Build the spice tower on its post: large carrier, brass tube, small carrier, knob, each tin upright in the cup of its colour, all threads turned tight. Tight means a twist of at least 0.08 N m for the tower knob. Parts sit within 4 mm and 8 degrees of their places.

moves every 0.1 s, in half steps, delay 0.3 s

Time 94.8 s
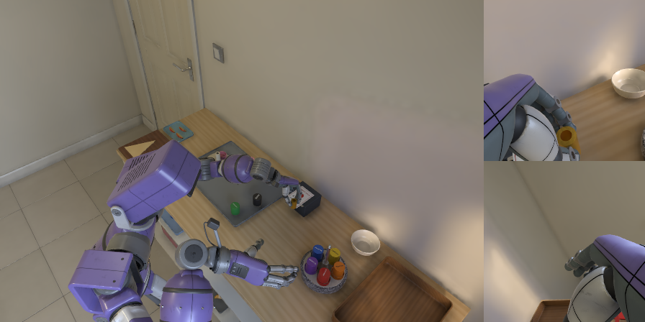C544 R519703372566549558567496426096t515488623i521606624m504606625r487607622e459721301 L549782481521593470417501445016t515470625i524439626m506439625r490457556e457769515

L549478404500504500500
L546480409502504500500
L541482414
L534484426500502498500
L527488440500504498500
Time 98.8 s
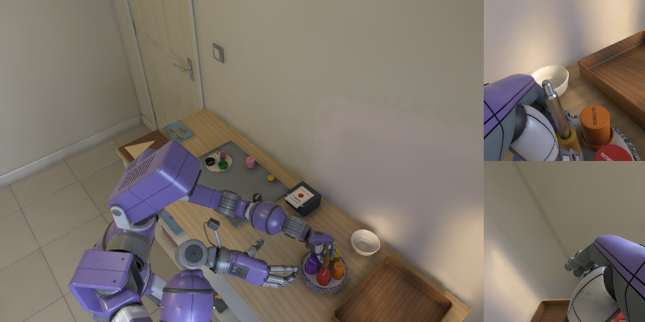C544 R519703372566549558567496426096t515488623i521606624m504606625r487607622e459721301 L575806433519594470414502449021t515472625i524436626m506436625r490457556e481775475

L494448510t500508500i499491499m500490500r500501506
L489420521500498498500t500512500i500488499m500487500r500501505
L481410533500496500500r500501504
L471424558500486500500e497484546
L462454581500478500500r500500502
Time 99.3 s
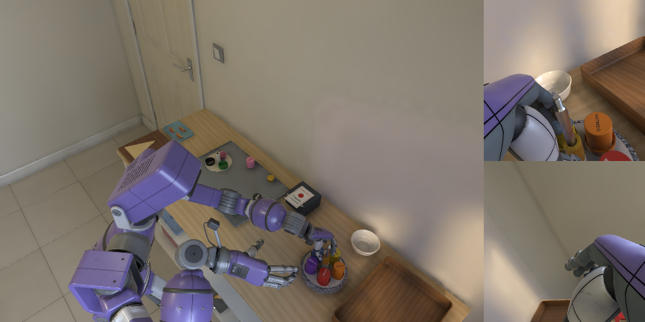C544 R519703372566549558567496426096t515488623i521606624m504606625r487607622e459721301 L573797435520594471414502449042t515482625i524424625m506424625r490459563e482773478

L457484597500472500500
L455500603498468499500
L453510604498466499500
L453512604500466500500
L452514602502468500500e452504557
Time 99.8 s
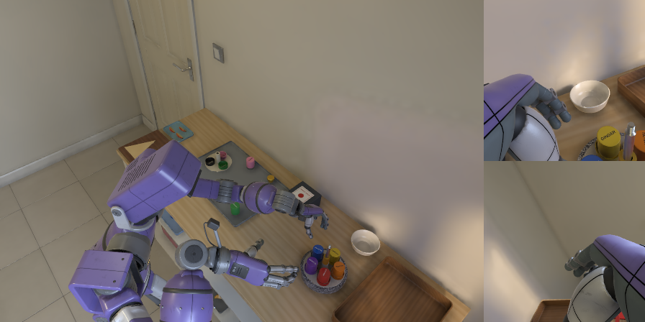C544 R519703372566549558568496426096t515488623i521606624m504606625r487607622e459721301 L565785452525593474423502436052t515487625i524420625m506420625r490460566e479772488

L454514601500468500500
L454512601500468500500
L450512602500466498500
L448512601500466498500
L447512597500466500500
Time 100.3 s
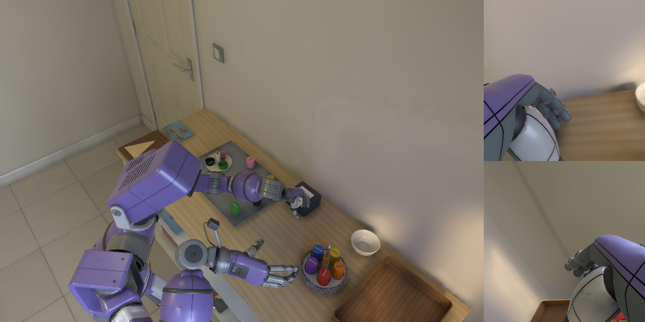C544 R519703372566549558568496426096t515488623i521606624m504606625r487607622e459721301 L553789481533593482447503415052t515487625i524420625m506420625r490460566e463775505

L444512594500468500500e446490542
L440514594500466500500e440488543
L436512593500466498500
L435514590500466498500
L434514586502466500500
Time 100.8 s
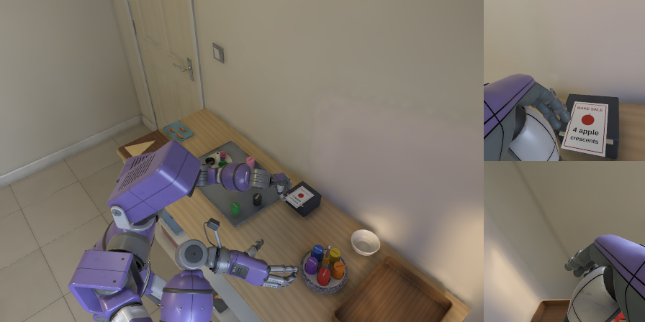C544 R519703372566549558568496426096t515488623i521606624m504606625r487607622e459721301 L539792507539592492475503403052t515487625i524420625m506420625r490460566e448774516

L430514585502466500500
L429512583500466500500
L425514584500466500500e440496514
L423516582500464500500e440498508
L422516578500466498500e443504501
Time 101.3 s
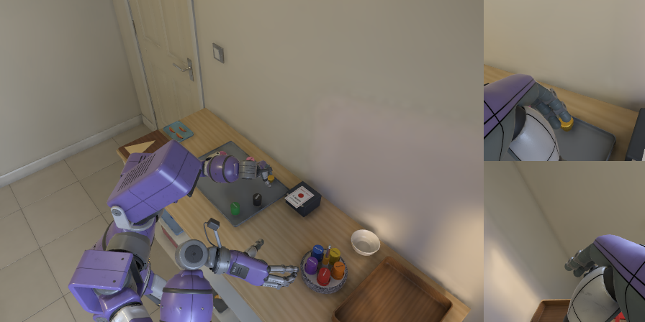C544 R519703372566549558568496426096t515488623i521606624m504606625r487607622e459721301 L523794527541591503501503400052t515487625i524420625m506420625r490460566e436773521

L422514576500466498500e445508495
L421516574500466500500e451508491
L419514575502464500500e454508490
L419516575502466500500e456508488
L418518571500466500500e458508487
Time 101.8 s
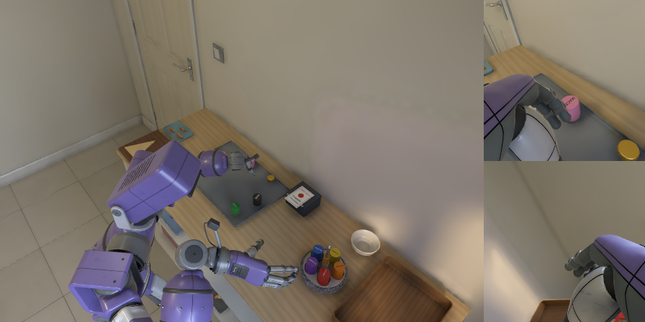C544 R519703372566549558568496426096t515488623i521606624m504606625r487607622e459721301 L501798550539591515534501406052t515487625i524420625m506420625r490460566e418773522

L416514571500466498500e462506488
L412516570500466500500e464506488
L416514570500466500500e471506489
L419514567501468498500e477502491
L422516562500468498500e480502493
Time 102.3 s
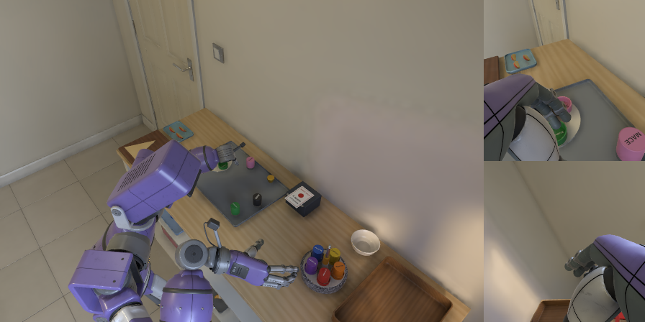C544 R519703372566549558568496426096t515488623i521606624m504606625r487607622e459721301 L482802568535590525558500419052t515487625i524420625m506420625r490460566e409775519

L434510553500474500500
L445508544500478500500
L465506527502486500500
hold
hold
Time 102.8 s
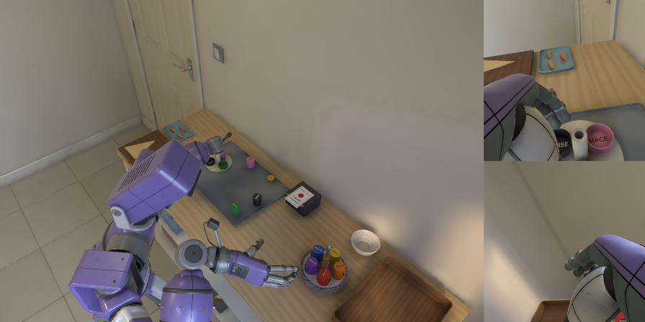C544 R519703372566549558567496426096t515488623i521606624m504606625r487607622e459721301 L462805584528590533577499436052t515487625i524420625m506420625r490460566e403776517

L502500500
hold
hold
L505514505t500494500i500505500m500505500
L508528508
L511538512500502502500i500505500m500505500
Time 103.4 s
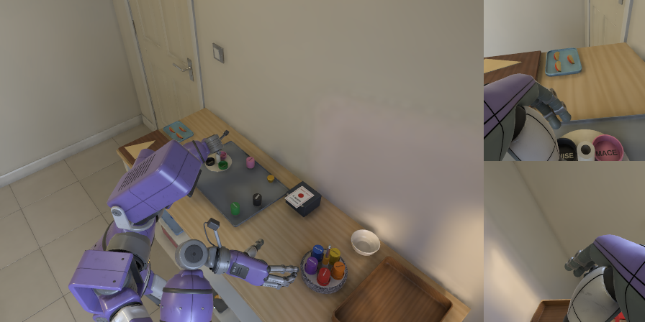C544 R519703372566549558567496426096t515488623i521606624m504606625r487607622e459721301 L459806586527590535580499440052t515487625i524420625m506420625r490460566e402776517

L512538514t500495500i500505500m500505500
L511534512t500495500m500505500
L509530510t500495500i500504500m500505500e511500504
L508524508t500495499i500504500m500505500
L504516507t500495499i500504500m500505500
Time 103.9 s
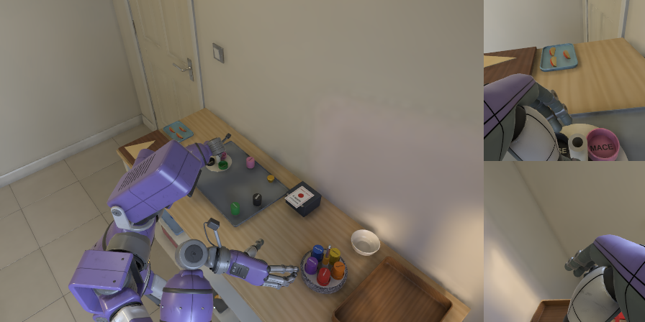C544 R519703372566549558567496426096t515488623i521606624m504606625r487607622e459721301 L461813588526590535579500439040t515481625i524426625m506426625r490460566e405777517

Lt500495500i500504500m500505500
L500502500i500504500m500505500
Lt500497500i500504500m500505500
Lt500496500i500504500m500505500
Lt500495500i500504500m500501500
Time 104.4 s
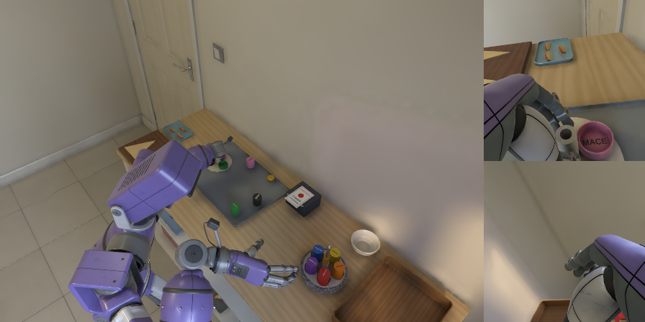C544 R519703372566549558567496426096t515488623i521606624m504606625r487607622e459721301 L463818590526590535579500439024t515472624i524433625m506435625r490460566e407777517

Lt500501500i500504500m500500499
Lt500501499i500505500
Lt500495499i499501500m500503499
Lt501487497i499502499m500505498r500500498
Lt501484496i499502498m500506498r500500497
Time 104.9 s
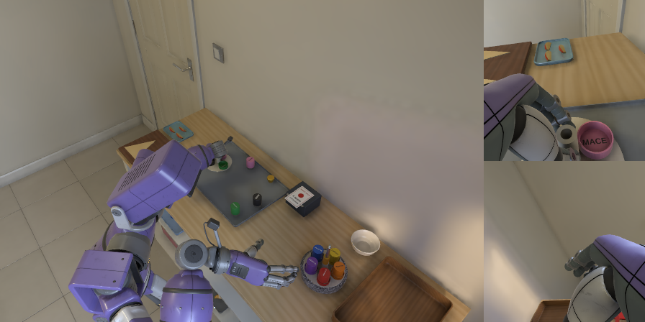C544 R519703372566549558567496426096t515488623i521606624m504606625r487607622e459721301 L463818590526590535579500439019t515471625i524438625m506437626r490460566e407778517

Lt501487497i499504499
Li499505499m499507498r500500497
L500496500r500500497
L502472500t501487496i499505498m499508497
L505442495500502500500r500500497
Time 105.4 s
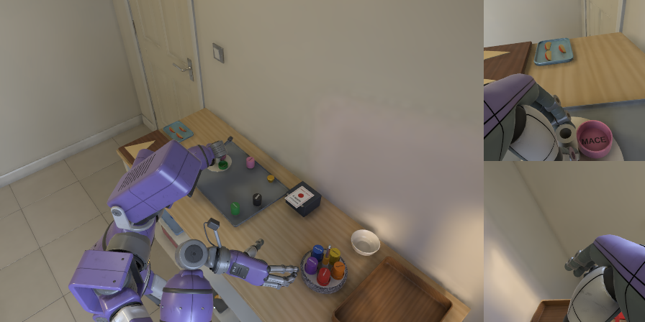C544 R519703372566549558567496426096t515488623i521606624m504606625r487607622e459721301 L463818590526590535579500439016t515469624i524438625m507437625r490460563e407778517

L521422476500514500500t501486496i499506498
L536420454500526500500t500485496m500508497r500499497e486482512
L551438438500534500500t500484495i499507498m500509496e485484508
L557460431500538500500r500499498e491490504
L561474428500540500500r500499498e496496501
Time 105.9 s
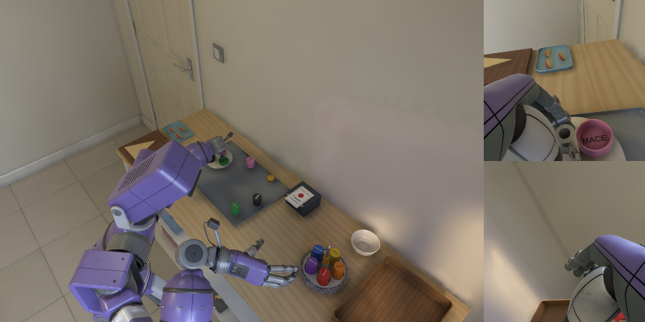C544 R519703372566549558567496426096t515488623i521606624m504606625r487607622e459721301 L464809588527590534577500436016t516469624i523438625m506437625r490460559e406776518

L563480427500540502500e499496504
L565478427502540500500e503494505
L563480427500540500500e506494509
L561478428500540500500e511492510
L561480428500542500500e515490511
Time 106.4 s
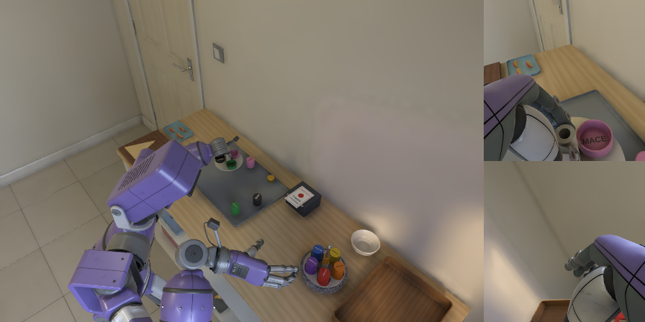C544 R519703372566549558567496426096t515488623i521606624m504606625r487607622e459721301 L481797569537590523549501413015t515469625i523439625m506438625r490458556e404773520

L563478429500542500500e519488512
L561480430500540500500e524486515
L563480429500540500500e529484518
L563480427500540500500e533482519
L563478429500540500500e537480518
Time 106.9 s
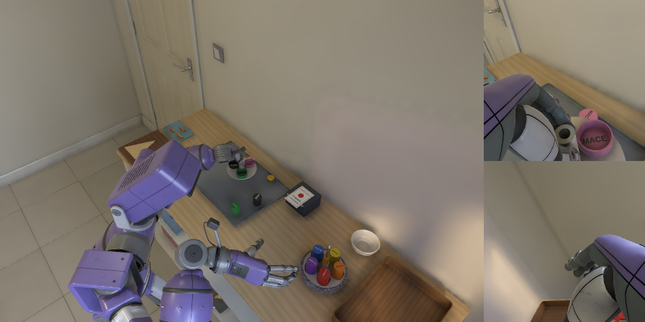C544 R519703372566549558567496426096t515488623i521606624m504606625r487607622e459721301 L497792550542590509516502401015t515469625i523439625m506438625r490458556e408770523

L563478429500540500500e540478519
L561480430500540500500e543474518
L563480427500542500500e545470518
L565478427500542500500
L565480429500540500500
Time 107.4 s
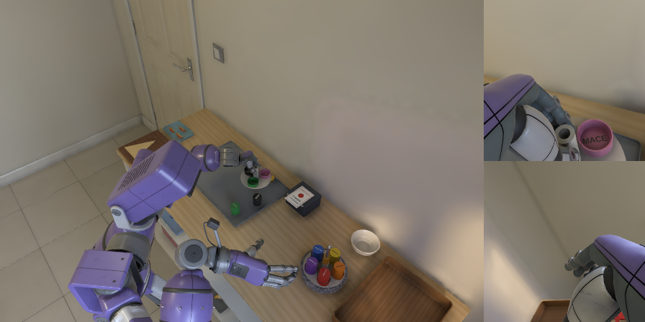C544 R519703372566549558567496426096t515488623i521606624m504606625r487607622e459721301 L513787531542590494480503402015t515469625i523439625m506438625r490458556e418765528

L563480429500540500500
L565478427500540500500
L563478429500540500500
L567478426498542500500
L565478429498540500500
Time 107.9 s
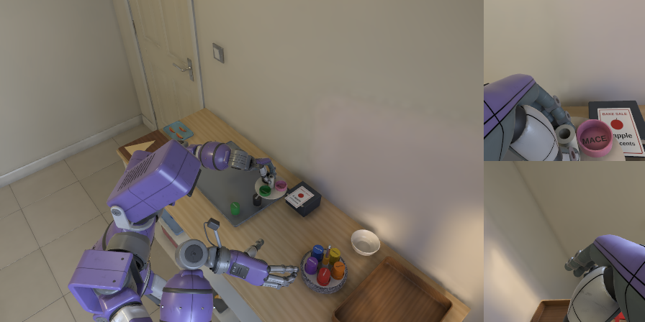C544 R519703372566549558567496426096t515488623i521606624m504606625r487607622e459721301 L529782511537591481447504415015t515469625i523439625m506438625r490458556e433756531

L567478426500540500500
L567478426500540498500
L566478424500542498500
L566478424500542500500
L566478424500540500500t499485495i500506498m500510496r499499500
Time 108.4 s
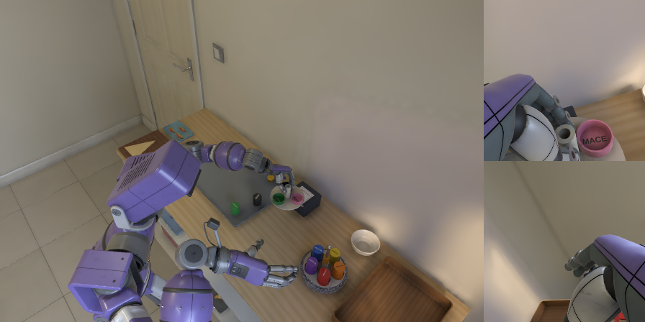C544 R519703372566549558567496426096t515488623i521606624m504606625r487607622e459721301 L544777495528591471423503436015t515469625i523439625m506438625r490458556e447757527

L565480427500538500500
L566480424500540500500
L563480429500538500500
L560480432500536498500
L552482440500532498500
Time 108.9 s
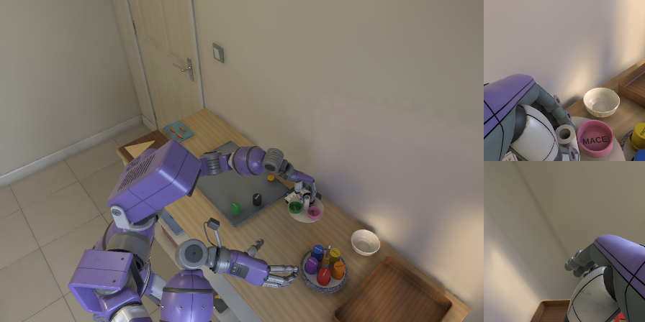C544 R519703372566549558567496426096t515488623i521606624m504606625r487607622e459721301 L560772475515592463405502468015t515469624i524439625m507438625r489457556e467760514

L544486450500528500500
L528490471500516500500
L510496489t501484495
hold
L498500500500500498500
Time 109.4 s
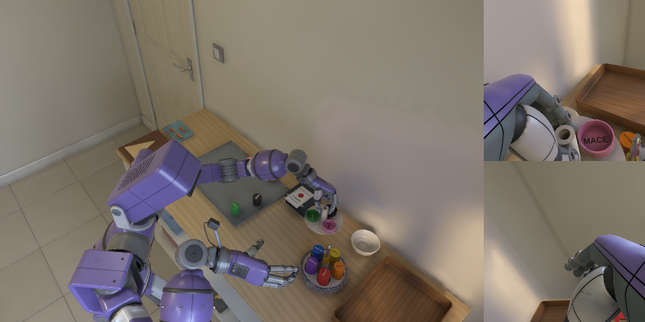C544 R519703372566549558567496426096t515488623i521606624m504606625r487607622e459721301 L575767458502592460400502500015t514469624i524439625m507438625r489457556e484754498

L500500500
hold
L499498496
L499500471502500501500
L501502442
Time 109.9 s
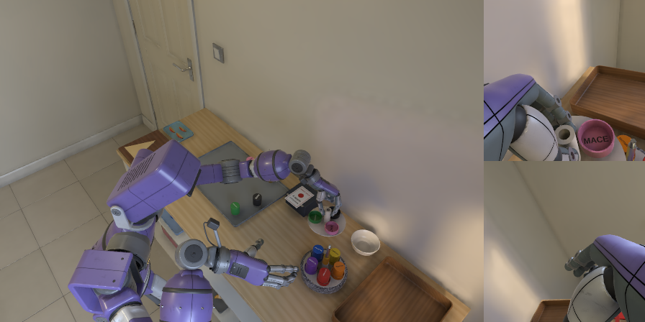C544 R519703372566549558567496426096t515488623i521606624m504606625r487607622e459721301 L575767457502592460400503501015t514469624i524439625m507438625r489457556e484754498

L501502419503500503500
L500502414503498503500t502484495i499504499m499511495
L500500422
L501502436502500501500
L500506457
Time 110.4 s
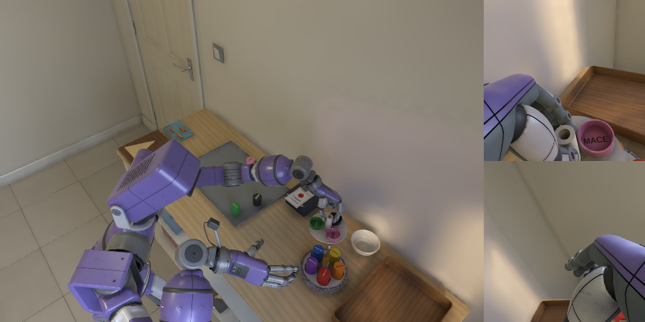C544 R519703372566549558567496426096t515488623i521606624m504606625r487607622e459721301 L575768445501592461400501500015t514469624i524439625m507438625r489457556e488754490

L500512473
L499516488
L501516496
L500516500
L500520502
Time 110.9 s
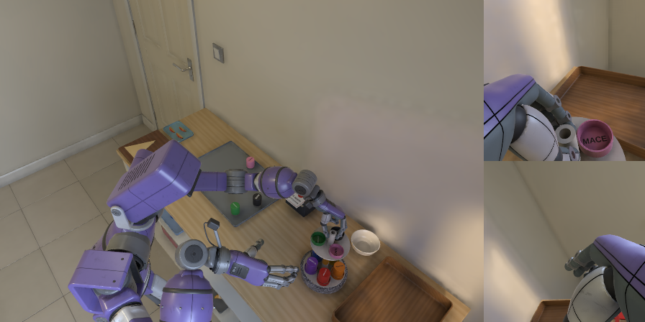C544 R519703372566549558567496426096t515488623i521606624m504606625r487607622e459721301 L575769433500593463400500500015t516469624i524439625m507438625r489457556e490755485

L500534502
L500550502
L498562500
L500562500e489522505
L500554500
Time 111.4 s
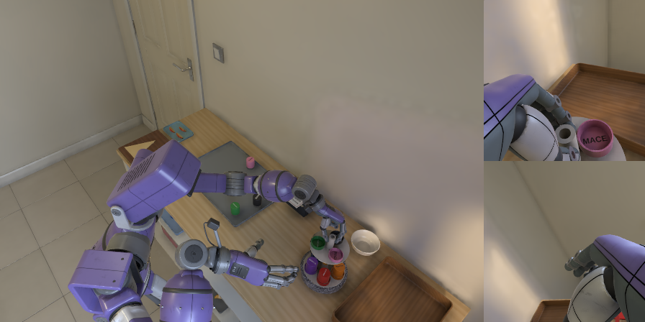C544 R519703372566549558567496426096t515488623i521606624m504606625r487607622e459721301 L576775433500593463400500500015t516469624i524439625m507438625r489457556e489757484

L500540500
L500524500
L500508500
hold
hold
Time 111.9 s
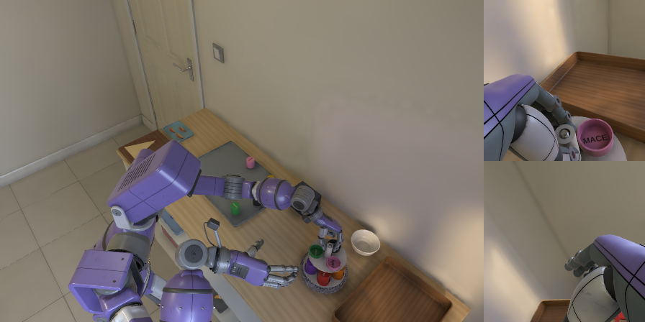C544 R519703372566549558567496426096t515488623i521606624m504606625r487607622e459721301 L575789433500593463400500500015t516469624i524439625m507438625r489457556e486763485

L498500500t500492498i499503499m499505498
L496500499t499500500i500501500m500501500
Lt500501500i500499500m500499500
L498502500500500502500t500501500i500498500m500498500
Lt500502500i500497500m500498500
Lt500503500i500497500m500498500
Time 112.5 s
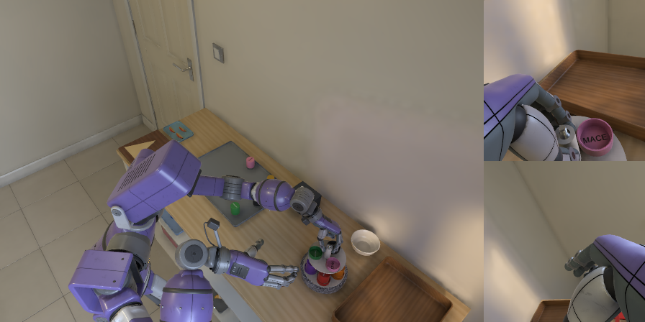C544 R519703372566549558567496426096t515488623i521606624m504606625r487607622e459721301 L575790433500593463400500500018t515470625i524438625m507437626r489457556e486763485

L500496500t500502500m500498500r500501502
L501472504t500507500i500493500m500493500r500502504
L500442508t500511500i500488500m500488500r500501505
L501410514t500516500i500484500m500484500r501501505
L498396519t500517500i500482500m500483500r501501505
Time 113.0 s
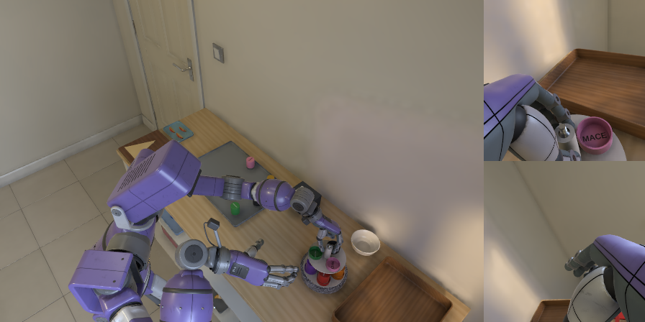C544 R519703372566549558567496426096t515488623i521606624m504606625r487607622e459721301 L575788433499593463400499500026t515474625i524433625m506432625r489458558e486763485

L488398534500496500500t500514500i500486500m500487500r501501505
L471418550498490500500
L453458571498486499500
L438500583498482499500
L429530589498480500500
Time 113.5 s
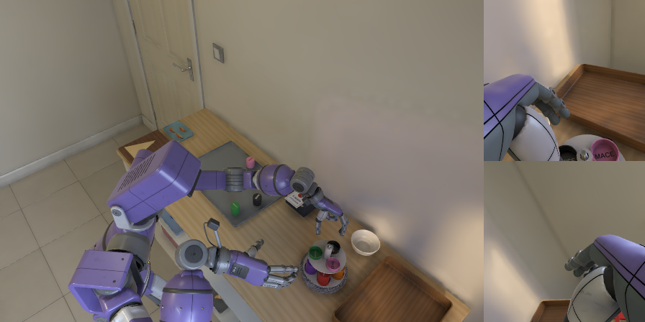C544 R519703372566549558567496426096t515488623i521606624m504606625r487607622e459721301 L573767439500593463400500498068t515495625i524411625m507411626r490460565e489755488

L430538585496480501500e418526587
L429544583496482499500
L429544583496480499500
L425544582498480500500
L422546578498480500500
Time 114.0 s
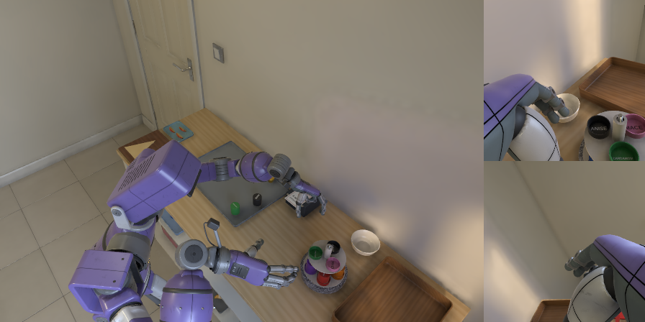C544 R519703372566549558568496426096t515488623i521606624m504606625r487607622e459721301 L558769459508592461402501482072t515497625i524410625m507410626r490460566e475759507

L419546573496480501500
L420546569496480501500e389442568
L425540557498482500500e402432556
L436534542498486500500e419468530
L441534537498488500500e422526502
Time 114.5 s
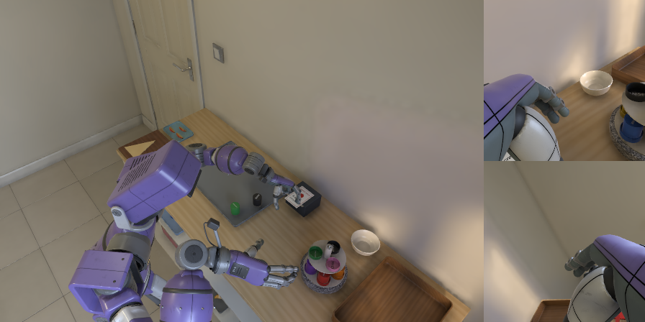C544 R519703372566549558568496426096t515488623i521606624m504606625r487607622e459721301 L538780479516590460407501464072t515497625i524410625m507410626r490460566e448758526

L432540543498486500500e406562484
L418546553498482500500
L409548557498478500500
L404548556498478500500
L403550552498480500500
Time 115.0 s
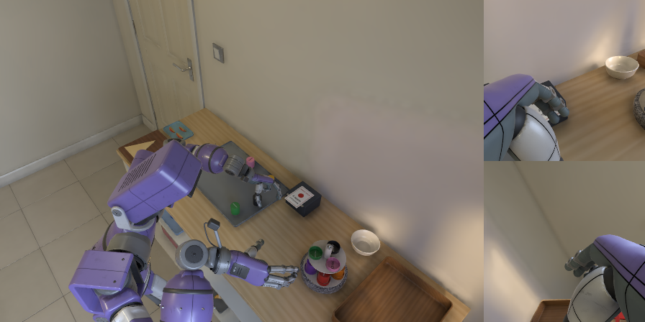C544 R519703372566549558568496426096t515488623i521606624m504606625r487607622e459721301 L519790492523589461413501451072t515497625i524410625m507410626r490460566e418760530

L403550550498480500500
L410546544498480500500e390506438
L413544539498482500500e401496437
L424538535498484499500e417488444
L437532528498486499500
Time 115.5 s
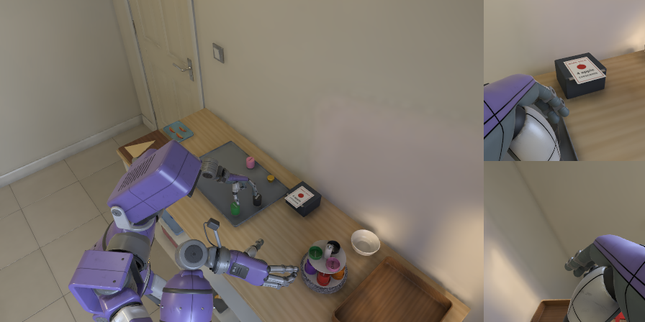C544 R519703372566549558568496426096t515488623i521606624m504606625r487607622e459721301 L495802505531588464424500435072t515497625i524410625m507410626r490460566e386768516

L463520517
hold
hold
hold
hold
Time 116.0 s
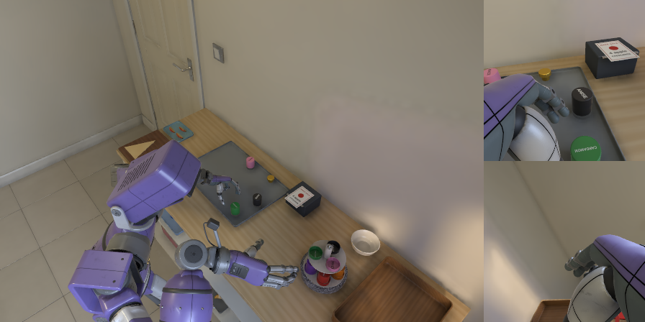C544 R519703372566549558567496426096t515488623i521606624m504606625r487607622e459721301 L482808511535587466430500429072t515497625i524410625m507410626r490460566e372766506

hold
L505514495t500497500i499505500m500505500
L510530489
L513540485i500505500m500505500
L513540485t500497500i500505500m500505500
L511536487t500497500i500505500m500505500
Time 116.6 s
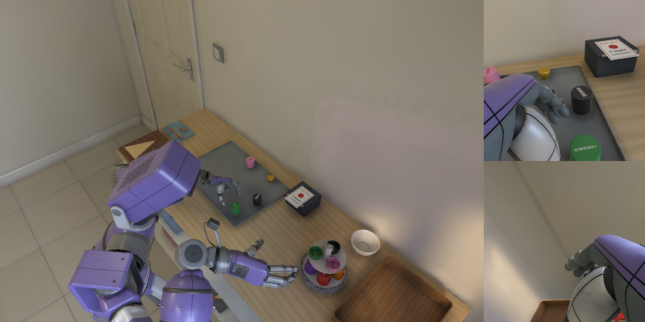C544 R519703372566549558567496426096t515488623i521606624m504606625r487607622e459721301 L483810511534588466430500429068t515496625i524412625m507412626r490460566e373766506

L510530489i500505500m500505500
L508522492t500497500i500505500m500505500
L507514494t500497500i500505500m500506500
L503508497t500497500i500505500m500506500
Lt500496500i500505500m500506500
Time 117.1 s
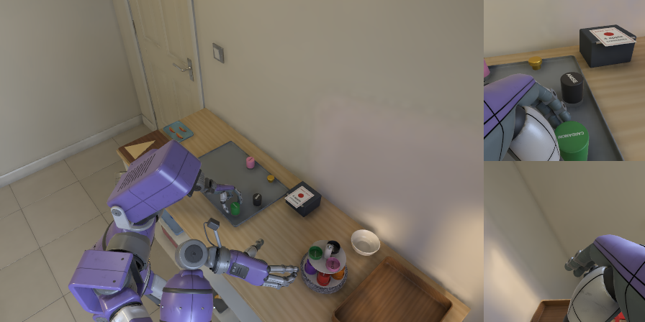C544 R519703372566549558567496426096t515488623i521606624m504606625r487607622e459721301 L486820507534587466430500429056t515491625i524421625m506421626r490460566e376774502

Lt500496500i500505500m500506500
Lt500496500i500505500m500506500
Lt500495500i500505500m500506500
Lt500495500i500505500m500506500
Lt500499500i500505500m500501500
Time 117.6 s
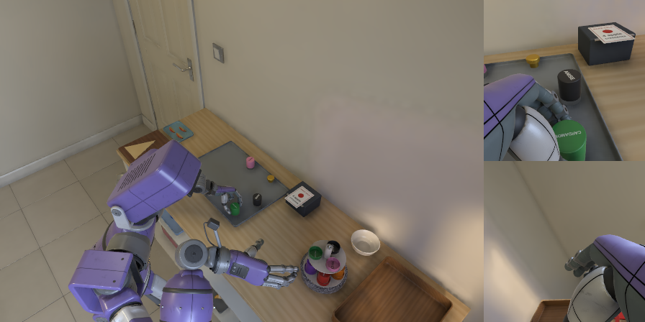C544 R519703372566549558567496426096t515488623i521606624m504606625r487607622e459721301 L486821507534588466430500429042t515486625i524429625m506430626r490460566e377775501

Li500505500m500500499
Lt500494499i500501499m500504498
Lt500488498i499503499m500507498r500500498
L500496500t501483497i499505498m500508498r500500497
L505474497
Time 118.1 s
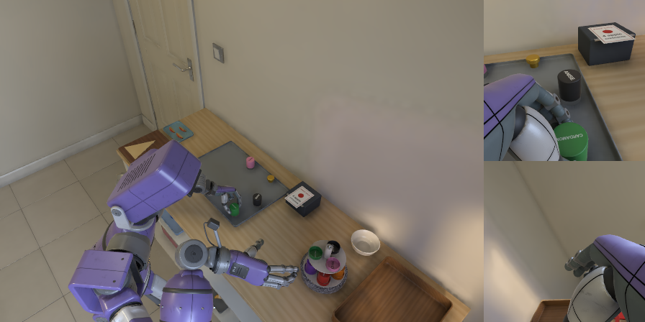C544 R519703372566549558567496426096t515488623i521606624m504606625r487607622e459721301 L486820507534588466430500429038t515486625i524433626m506432626r490460566e377775501

L517450492500498502500i499507498m499508497r500500497
L540440478m499509497r500500497
L566440466e576526535
L584446455502498500500r500500497
L592452453502498501500
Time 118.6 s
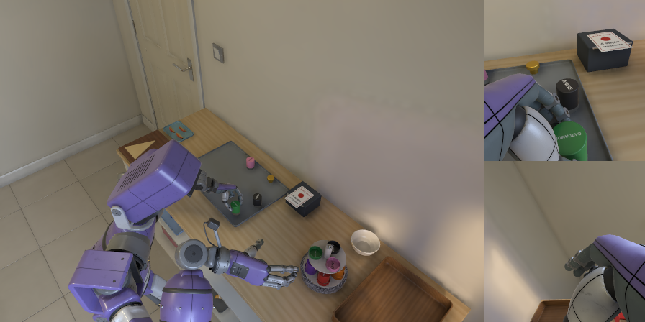C544 R519703372566549558567496426096t515488623i521606624m504606625r487607622e459721301 L490812505534588466431499428035t516483624i523433625m506433626r490459562e381776504

L595456449m500508497r500499497
L591460449500498502500
L587460444
L586458440502498501500t500486498r499499499
L583458433
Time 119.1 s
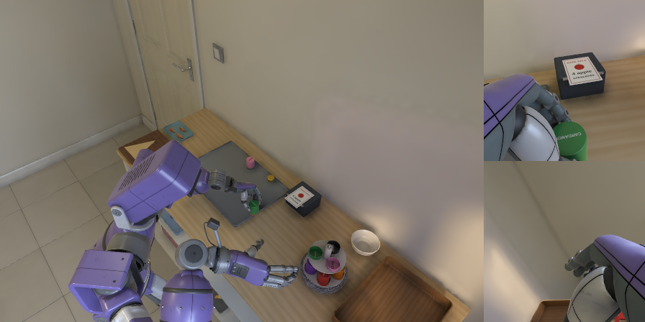C544 R519703372566549558567496426096t515488623i521606624m504606625r487607622e459721301 L510802494534589468431500427035t516484624i523433625m506433626r490459558e404783510

L580460431502498500500
L577460426500498500500
L574460423500498500500
L571460419500498500500
L567462418502498500500
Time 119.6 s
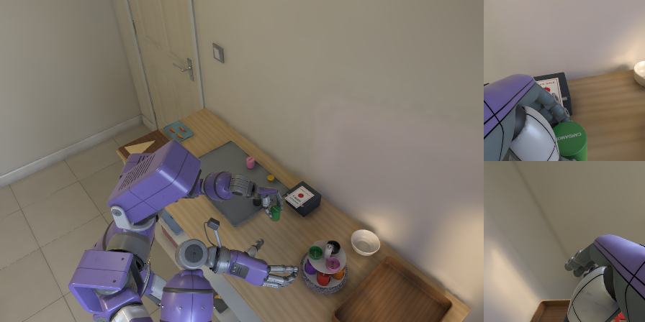C544 R519703372566549558567496426096t515488623i521606624m504606625r487607622e459721301 L533791476533590470433500426036t515484624i523433625m506433626r490458557e444786504

L568462414502498501500e596476430
L564464415e588470430
L559466418500498500500e573468429
L553468421500498500500
L546472434
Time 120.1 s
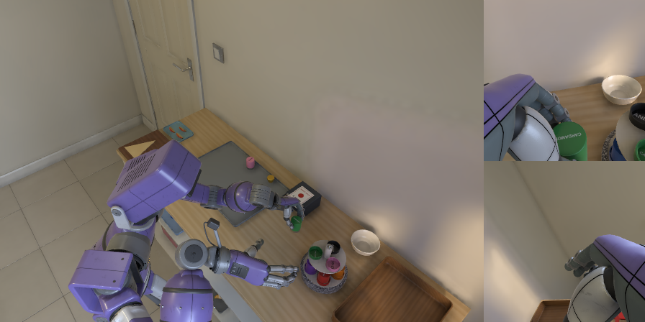C544 R519703372566549558567496426096t515488623i521606624m504606625r487607622e459721301 L549782457532590472435500424036t515484624i523433625m506433626r490458557e465784490

L534480446
L521488468
L507496488500500500500
L500500500
hold
